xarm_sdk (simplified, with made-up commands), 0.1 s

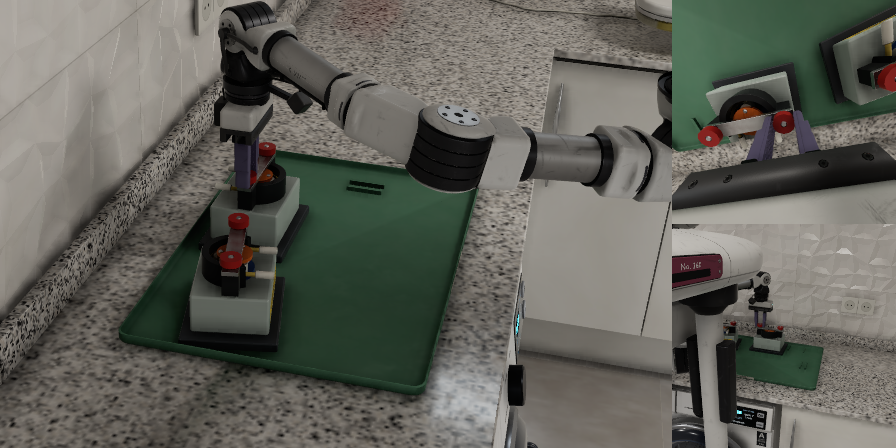R 850 76 1027, 0 0 -100, -13 99 0, 27. Base. Camera 255 1425 1762, 28 -83 -48, -94 -34 5
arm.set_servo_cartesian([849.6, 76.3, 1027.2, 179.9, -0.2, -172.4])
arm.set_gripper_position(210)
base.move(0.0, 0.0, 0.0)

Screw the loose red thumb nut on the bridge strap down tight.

arm.set_servo_cartesian([849.6, 75.7, 1029.3, 180.4, -0.1, -190.4])
arm.set_gripper_position(287)
base.move(-0.1, 0.0, 0.0)
